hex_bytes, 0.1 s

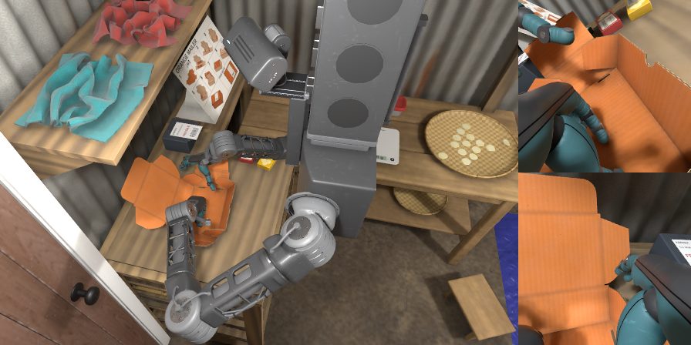R -241 1104 793, -14 93 -33, -75 12 65, 96, tips 15 -36 107, 21 130 108, 4 130 109, -12 130 105. L -227 1190 690, 0 100 0, -14 0 -99, 22, tips 17 -19 124, 16 -69 124, 6 -44 73, -10 -41 65. Base. Camera 1216, -1 80 60, 100 2 0

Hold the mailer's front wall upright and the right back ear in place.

7E97FD87A800800800000800800800800800800800800800800800800800800800800800800C53800800800800800800800800800800800800800800800
